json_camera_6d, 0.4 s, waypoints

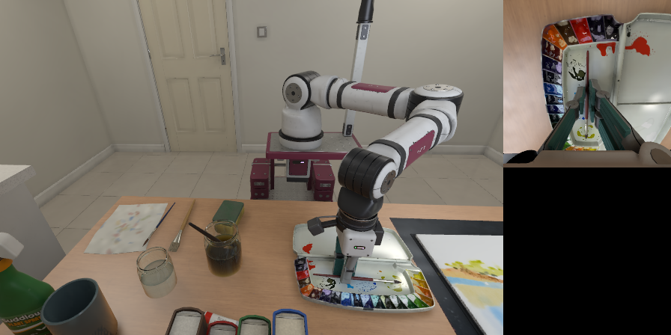R 197 223 525, 5 87 49, 13 -49 86, 7. Camera 1218, -4 -87 -49
{"arm": {"position": [0.197, 0.223, 0.525], "rotation": [-0.991, -0.021, 0.132, 0.125, -0.493, 0.861], "gripper": 0.007}}

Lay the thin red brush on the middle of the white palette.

{"arm": {"position": [0.197, 0.220, 0.524], "rotation": [-0.991, -0.021, 0.132, 0.125, -0.493, 0.861], "gripper": 0.020}}
